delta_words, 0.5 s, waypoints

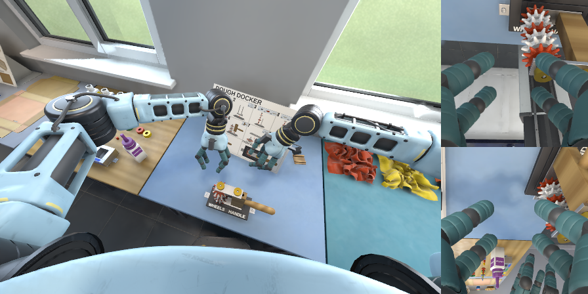R 129 490 280, -43 90 -1, -10 -6 -99, 35, tips 18 -26 131, 19 25 131, -19 26 131, -19 -25 131. L -28 488 257, -9 92 -39, 97 -1 -25, 35, tips 19 26 131, 19 -26 131, -19 -26 131, -19 25 131. Base. Camera 704, 0 83 56, 100 0 0

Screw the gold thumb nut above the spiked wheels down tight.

R left 4 up 8 away 8 tipaway 3 ccw 2 tipright 1 open 1t500500500i500500501m500500500r500499500 L left 44 up 4 away 40 tipnear 2 ccw 64 open 1t500500500i500500500m500500499r500500500 B500500500
